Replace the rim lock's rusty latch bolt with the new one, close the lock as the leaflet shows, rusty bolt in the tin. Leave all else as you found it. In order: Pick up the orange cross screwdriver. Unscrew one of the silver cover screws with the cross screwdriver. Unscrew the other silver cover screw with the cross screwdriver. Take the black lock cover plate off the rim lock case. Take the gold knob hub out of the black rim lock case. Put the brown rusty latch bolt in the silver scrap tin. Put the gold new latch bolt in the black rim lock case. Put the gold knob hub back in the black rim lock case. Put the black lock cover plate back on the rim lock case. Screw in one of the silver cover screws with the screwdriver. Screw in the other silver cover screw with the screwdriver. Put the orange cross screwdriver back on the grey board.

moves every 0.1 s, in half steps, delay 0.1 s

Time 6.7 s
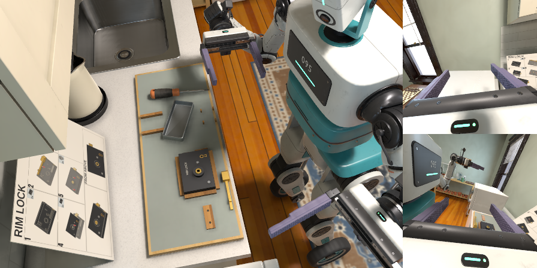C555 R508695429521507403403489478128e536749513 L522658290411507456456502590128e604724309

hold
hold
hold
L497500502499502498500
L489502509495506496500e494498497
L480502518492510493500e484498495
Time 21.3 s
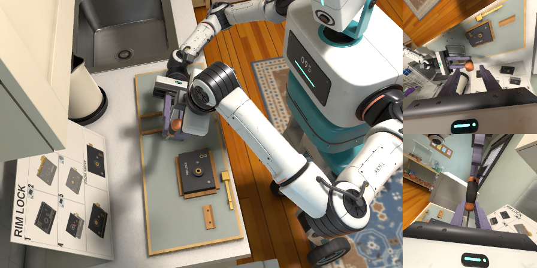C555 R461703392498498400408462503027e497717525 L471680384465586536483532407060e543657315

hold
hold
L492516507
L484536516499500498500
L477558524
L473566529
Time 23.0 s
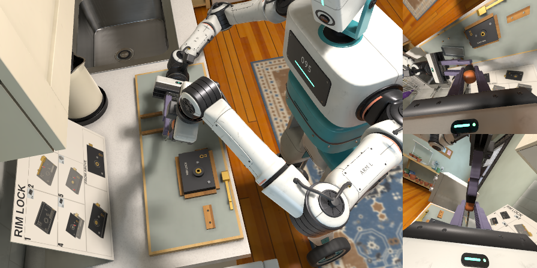C555 R462703391498498400408462503027e497717525 L464697391466587536483532407029e537665318

hold
hold
R501500502500500500523
hold
hold
hold
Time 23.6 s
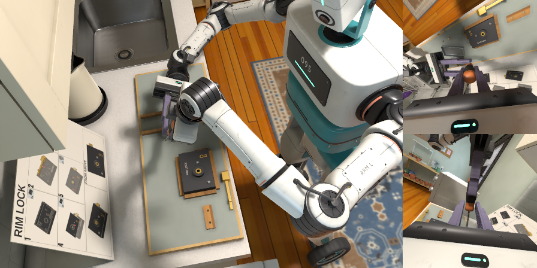C555 R462703392497498400408462503050e497717525 L464697391466587536483532407028e537665318

hold
hold
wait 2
R501500518500500500507
R501502538500500500521
R504510555503502498500
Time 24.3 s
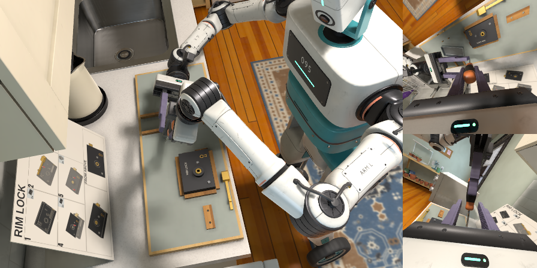C555 R462703396497498400408462503050e500717528 L464697391466587536483532407028e537665318

R507522565510504494528 L503500501497498499500
R514546557523506487500 L514502504493490495500
R520570539534508479513 L523504508489484488500
R521582529541512475500 L528504509485480486500
R521584525543514474506 L528504509485480486500e490464526
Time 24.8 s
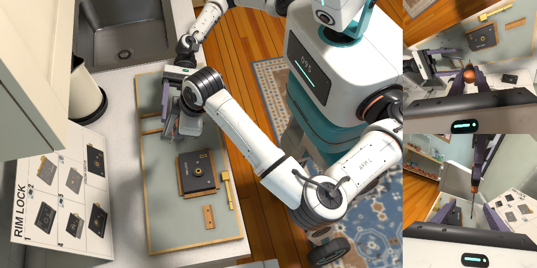C555 R466718409492524403403475502084e504701542 L468698393470592525496525403028e535660322

R523574517539514476500 L519502505491488492500
R523566508537514477500 L507500501
R525558491537514477500 L502502499
R525548472538518478500e449520446
R523536464537520479500e442534425
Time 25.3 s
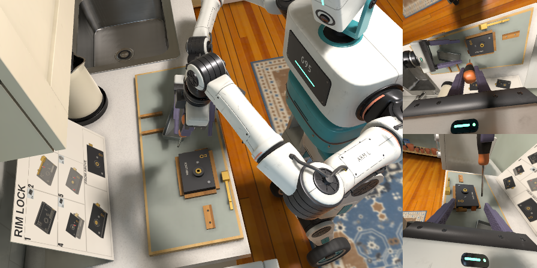C555 R473736408488558420401495511090e496696536 L471699393472594520502521402028e535657324

R515524466528516484500e448524428
R511514475518510492500
R508506489510506497500
hold
hold
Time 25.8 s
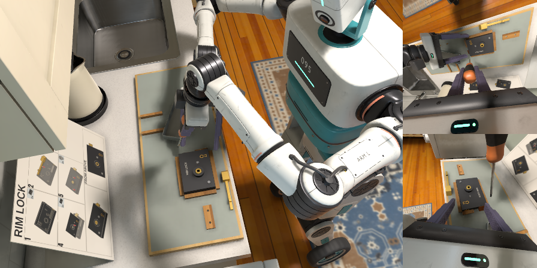C555 R476739403486571431402500520090e488699524 L471699394472594520502521402028e534657324

hold
L490496494496500493500
L477492488490500487500
L474494487485500481500
L484500488482500476500
R500500500 L515514503480500477500
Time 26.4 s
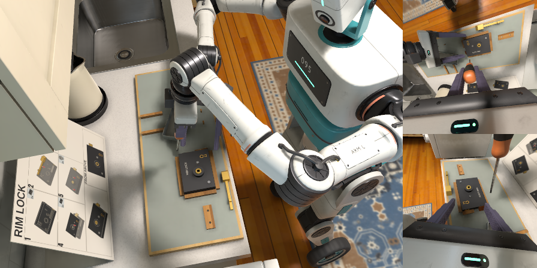C555 R476739403486571431402500519090e488699524 L466698391484598512504513401028e528654336

L543530515481498479500
L540536514487498485500
L524534510492500491500
L511520503
hold
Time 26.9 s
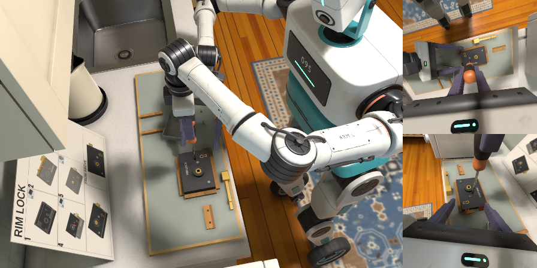C555 R476739403486571431402500519090e488699524 L474706394499600499505499400028e525655341

hold
hold
L499506503
L501510502
L500512500
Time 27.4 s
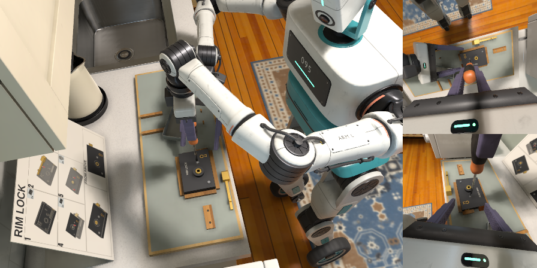C555 R476739403486571431402500519090e488699524 L474707394499600500505500400028e525655341

L500510500
L500506500
hold
hold
L500504500501458502500
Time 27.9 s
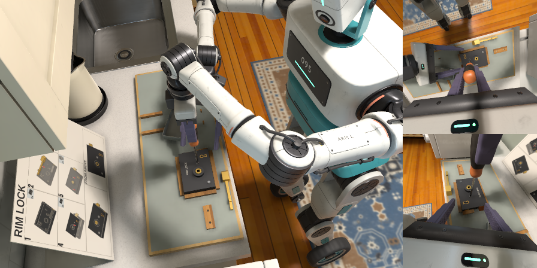C555 R476739403486571431402500519090e488699524 L474708394500600499505499400028e525656341

L500506500501416502500
L498506501501400502500e504486500
L498506501502400499500
L498506501502400499500
L500506500501400502500
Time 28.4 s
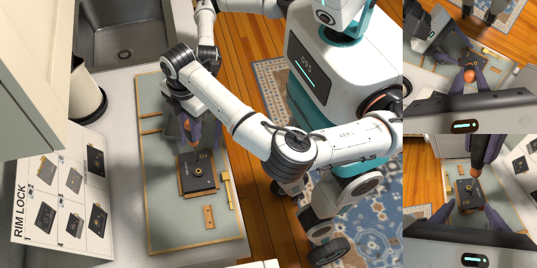C555 R476739403486571431402500519090e488699524 L474708394500600499581499441028e526653341

L500506500501398502500
L500506500501398502500
L498506501500400500500e506484503
L498506501500400500500
L500506500501400502500
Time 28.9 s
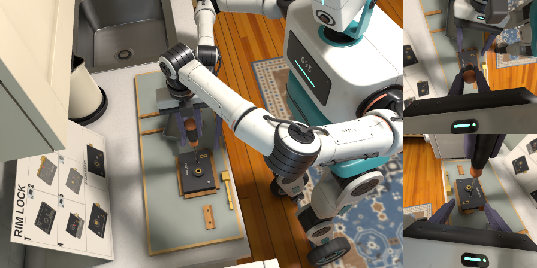C555 R476739403486571431402500519090e488699524 L474708394501600499595500533028e527649342

L500506500501400502500
L500506500501398502500
L498506501500398500500
L498506501500400500500e508480507
L500506500500400500500
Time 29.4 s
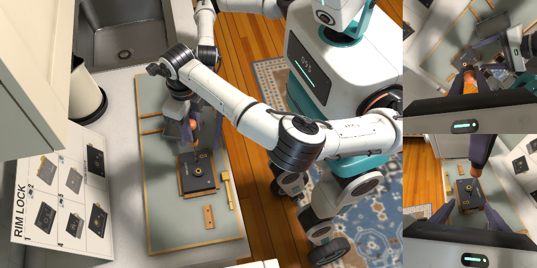C555 R476739403486571431402500519090e488699524 L474708394501600500528500596028e529644343

L500506500501400502500
L500506500501400502500
L498506501500398500500
L498506501500398500500
L498506501500400500500
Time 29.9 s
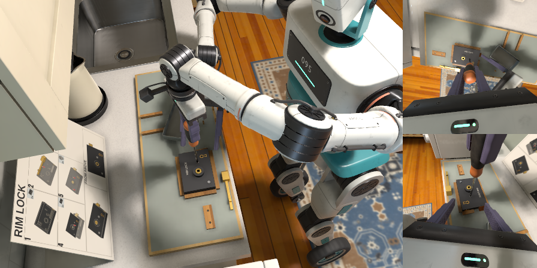C555 R476739403486571431402500519090e488699524 L474708394500600500437500578028e531640345

L500506500500400500500e511476512
L500506500500400500500
L501506502500400500500
L501506502500398500500
L500504500500406500500
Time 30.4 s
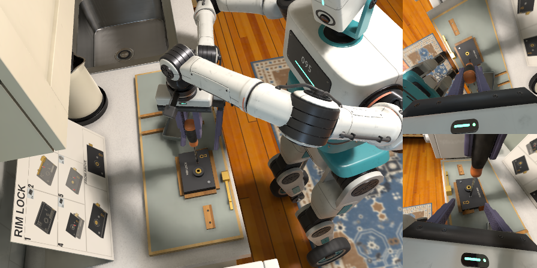C555 R476739403486571431402500519090e488699524 L474708394500600501400500493028e534633348

L500496500500442500500
L500488500500486500500
L500488500500542500500
L500494500500584500500
L498500501500600500500
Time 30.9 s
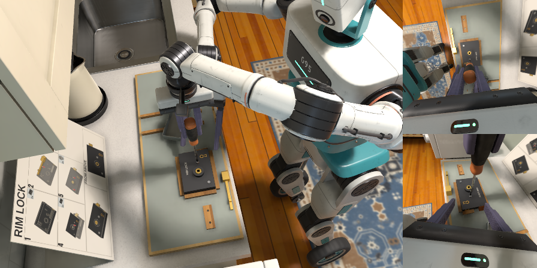C555 R476739403486571431402500519090e488699524 L474706394500600501400500501028e534633348

L500500500500602500500
L500500500500604500500
L501500502500604500500
L500500500500604500500e492516493
L500500500500604500500
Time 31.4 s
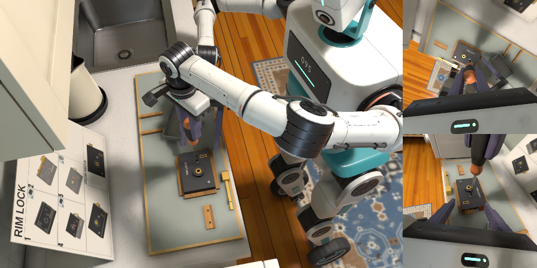C555 R476739403486571431402500519090e488699524 L474706394500600501447500585028e531639345

L500498500500602500500
L500500500499604498500
L500500500499604498500
L501500502500604500500
L500500500500604500500
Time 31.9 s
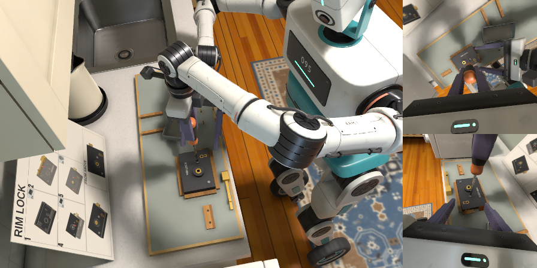C555 R476739403486571431402500519090e488699524 L474706394501600500543500591028e528645343

L500500500500604500500
L500500500500604500500e495512496
L500500500499604498500
L500500500499604498500
L500500500500604500500
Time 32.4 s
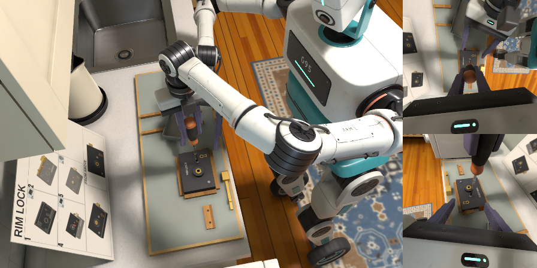C555 R476739403486571431402500519090e488699524 L474706394500600499599500513028e527650342

L500500500500604500500
L501500502499604498500
L500500500499604498500
L500500500499604498500e499508498
L500500500500604500500
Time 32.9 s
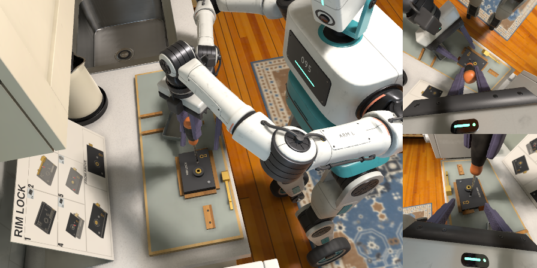C555 R476739403486571431402500519090e488699524 L474706394500600499564500423028e525653341

L500500500500596500500
L500508500500558500500
L500516500500520500500
L500512500
hold
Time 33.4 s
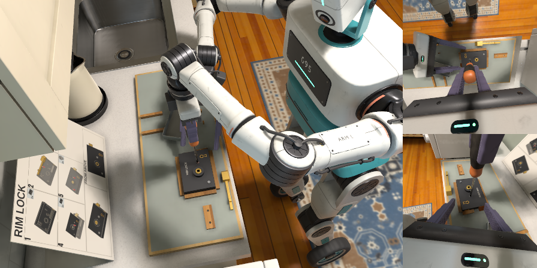C555 R476739403486571431402500519090e488699524 L474708394499600500522500403028e525656340

hold
L500506500500456500500
L500506500500410500500
L500506500500394500500
L500506500500394500500e505486502
L500506500500394500500
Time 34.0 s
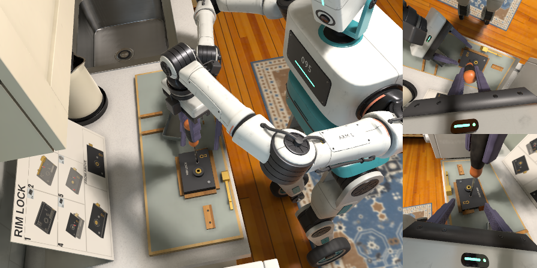C555 R476739403486571431402500519090e488699524 L474708394500600499576500435028e526653341

L500506500500394500500
L500506500500394500500
L500506500501394502500
L501506502501394502500
L498506501500394500500e506482503
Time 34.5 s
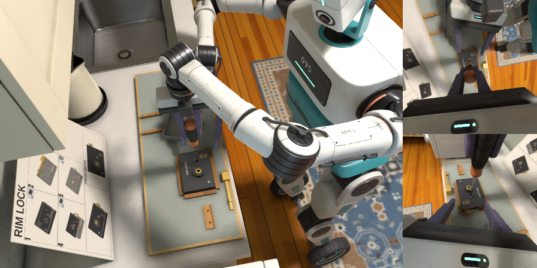C555 R476739403486571431402500519090e488699524 L474708394500600499596500528028e527650342

L498506501500394500500
L500506500501392502500
L500506500501394502500
L498506501501394502500
L498506501500394500500e508480507
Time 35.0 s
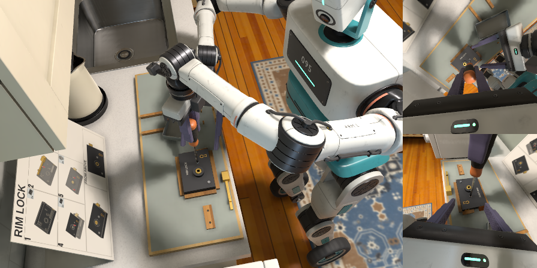C555 R476739403486571431402500519090e488699524 L474708394501600500528500596028e529645342

L498506501500394500500
L500506500501394502500
L500506500501394502500
L498506501500392500500
L498506501500392500500
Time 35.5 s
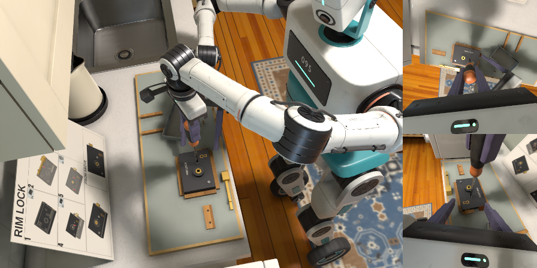C555 R476739403486571431402500519090e488699524 L474708394500600501434500575028e531640344

L498506501500394500500e512474514
L500506500500394500500
L500506500498394501500
L500506500498402501500
L500496500500438500500
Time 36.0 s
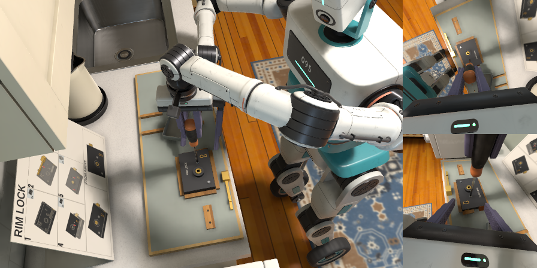C555 R476739403486571431402500519090e488699524 L474708394500600500401500485028e534633348

L500488500500484500500
L500488500500540500500
L500494500500582500500
L499500498500600500500
L497500499500604500500
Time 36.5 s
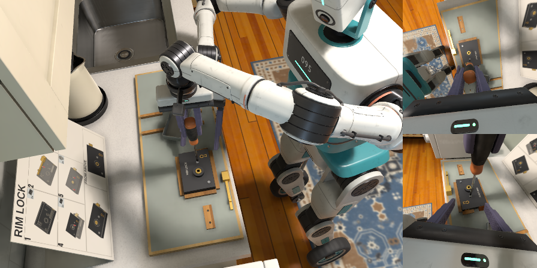C555 R476739403486571431402500519090e488699524 L474706394500600501401500510028e533635346

L500500500500604500500
L500500500500604500500
L500500500500604500500
L500500500500602500500
L500500500500602500500e494514497
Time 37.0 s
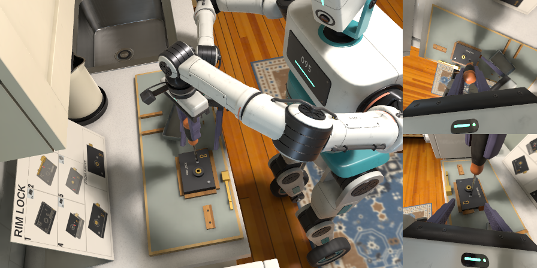C555 R476739403486571431402500519090e488699524 L474706394500600501455499590028e530642343

L500500500500604500500
L500500500500604500500
L500500500499604498500
L501500502499604498500
L501500502500604500500
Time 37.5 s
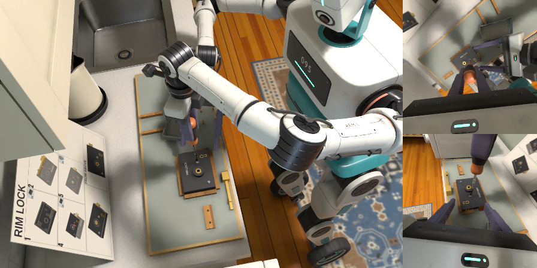C555 R476739403486571431402500519090e488699524 L474706394501600500551500586028e528647343

L500500500500604500500
L500500500500604500500
L500500500500604500500e496510497
L500500500499604498500
L500500500499604498500
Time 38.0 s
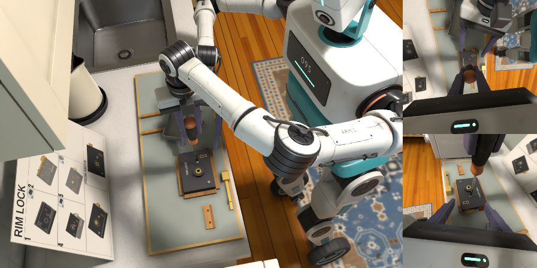C555 R476739403486571431402500519090e488699524 L474706394500600499600500503028e526651342

L500500500500604500500
L500500500500604500500
L500500500499604498500
L500500500499604498500
L500502500500596500500
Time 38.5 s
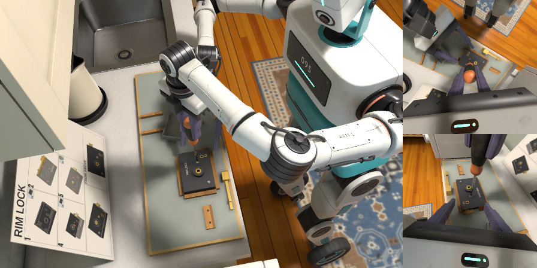C555 R476739403486571431402500519090e488699524 L474706394500600499556500417028e525655341

L500508500500560500500
L500516500
L500512500500504500500
hold
L500506500
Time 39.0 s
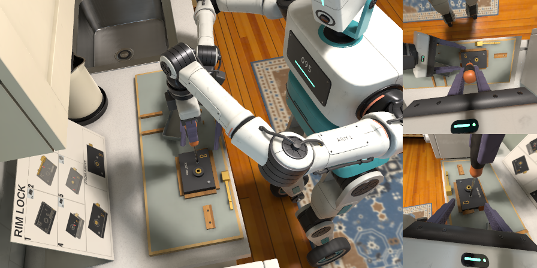C555 R476739403486571431402500519090e488699524 L474708394499600500522500402028e525657340

hold
L500506500500492500500
L500506500500454500500e503490501
L500506500500414500500
L500506500500398500500
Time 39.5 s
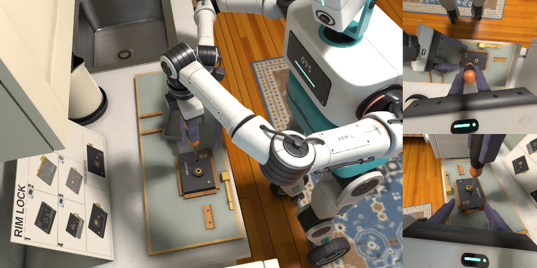C555 R476739403486571431402500519090e488699524 L474708394499600499553500415028e525655341

L500506500500394500500
L500506500500394500500
L500506500500394500500
L500506500501394502500
L500506500501394502500e506484499
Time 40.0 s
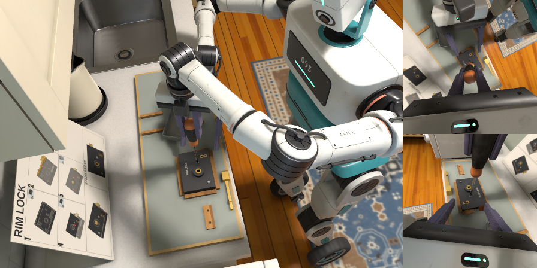C555 R476739403486571431402500519090e488699524 L474708394500600499600500498028e526652341

L500506500500394500500
L498506501500392500500
L500506500501392502500
L500506500501394502500
L500506500501394502500e508482502
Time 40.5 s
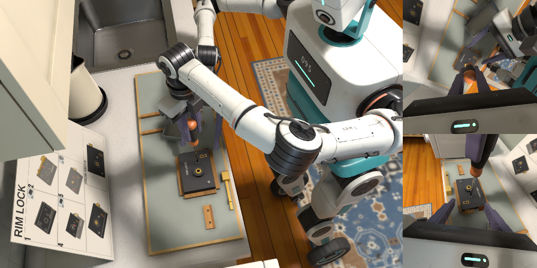C555 R476739403486571431402500519090e488699524 L474708394500600500555500584028e527648342

L498506501500394500500
L498506501500394500500
L500506500501394502500
L500506500501394502500
L498506501500394500500e509478508
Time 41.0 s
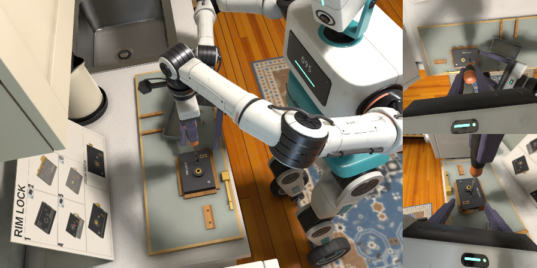C555 R476739403486571431402500519090e488699524 L474708394500600500459500591028e530643343

L498506501500394500500
L500506500500394500500
L500506500501392502500
L500506500500392500500
L498506501500394500500
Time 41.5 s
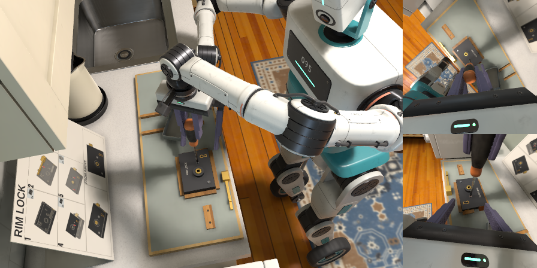C555 R476739403486571431402500519090e488699524 L474708394500600501401500514028e532637346

L498506501500402500500
L500496500500438500500
L500488500500484500500
L500488500500540500500
L500494500500584500500
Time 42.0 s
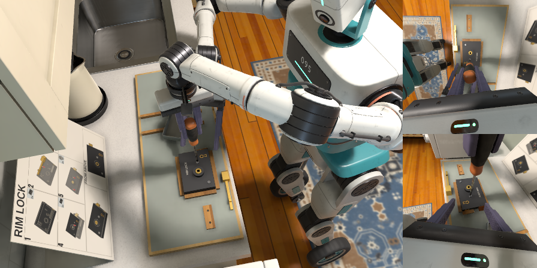C555 R476739403486571431402500519090e488699524 L474706394500600500402500482028e533634347

L500500500500600500500e491516489
L499500498500602500500
L500500500500604500500
L500500500500604500500
L500500500500604500500
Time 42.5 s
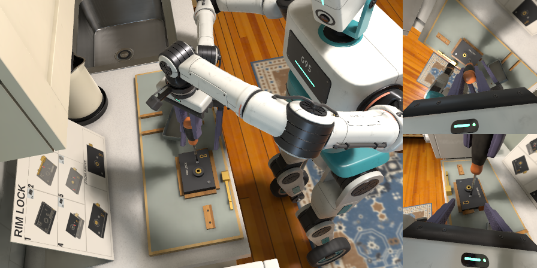C555 R476739403486571431402500519090e488699524 L474706394500600500431500572028e531640344

L500500500500604500500
L500500500500604500500
L500500500499604498500
L500500500499604498500
L501500502500604500500e495512498
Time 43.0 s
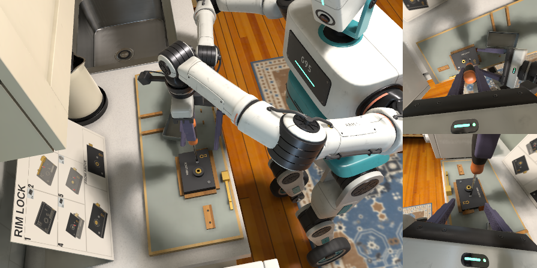C555 R476739403486571431402500519090e488699524 L474706394501600500524500597028e528646343

L501500502500604500500
L500498500500604500500
L500500500499604498500
L500500500499604498500
L500500500500604500500
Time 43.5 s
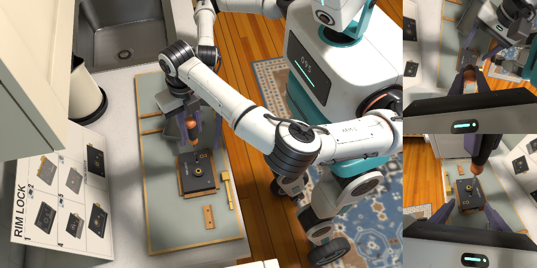C555 R476739403486571431402500519090e488699524 L474706394500600499595500532028e526650342

L500500500502604499500
L500500500499604498500
L500500500499604498500e498506501
L500500500500604500500
L500498500500604500500
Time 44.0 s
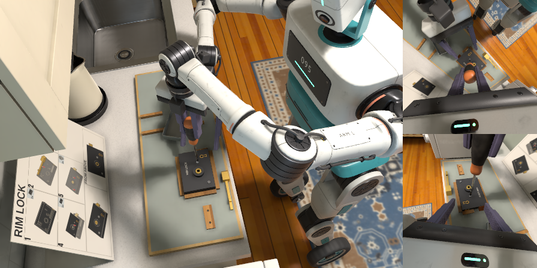C555 R476739403486571431402500519090e488699524 L474706394500600500578500437028e526653341

L500500500499604498500
L500502500499596498500
L498510501500560500500
L500516500
L500512500
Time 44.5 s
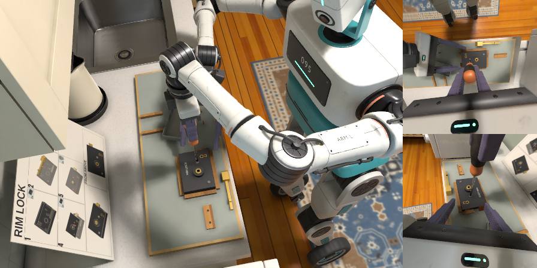C555 R476739403486571431402500519090e488699524 L474708394500600500523500403028e525657341

hold
L500506500500500500500
hold
L500506500500492500500
L500506500500454500500
L500506500500416500500
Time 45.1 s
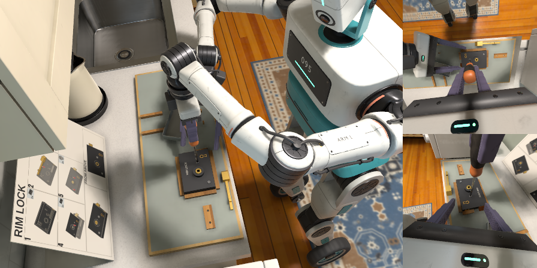C555 R476739403486571431402500519090e488699524 L474708394499600499529500404028e525656341

L500506500500398500500
L500506500500394500500
L500506500500394500500e506486499
L500506500501394502500
L500506500501394502500
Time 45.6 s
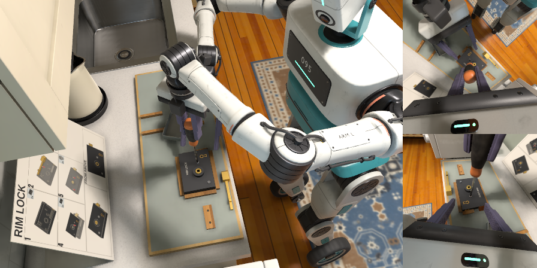C555 R476739403486571431402500519090e488699524 L474708394500600499595500469028e526653341

L500506500502394499500
L498506501502392499500
L501506502500394500500
L501506502501394502500e507482501
L500506500501394502500
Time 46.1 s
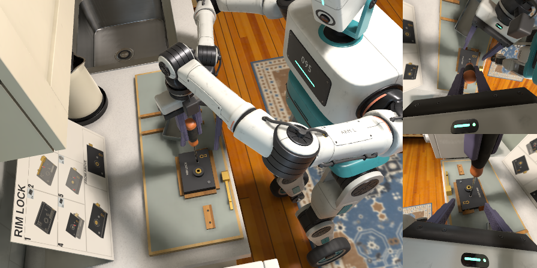C555 R476739403486571431402500519090e488699524 L474708394501600499577500563028e527649342

L498506501501394502500
L498506501500394500500
L498506501500394500500
L500506500501394502500
L500506500501392502500e511478503
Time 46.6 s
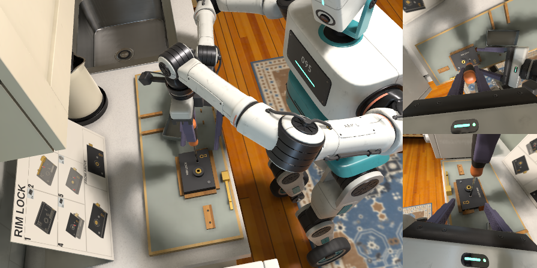C555 R476739403486571431402500519090e488699524 L474708394501600500488500599028e529645343

L498506501500392500500
L498506501500394500500
L500506500500394500500
L500506500501394502500
L500506500500394500500
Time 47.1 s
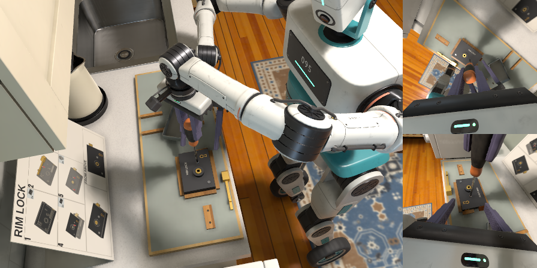C555 R476739403486571431402500519090e488699524 L474708394500600501410500543028e531639345

L498506501500394500500
L498506501500400500500e512474516
L500496500500438500500
L500488500500486500500
L500488500500540500500
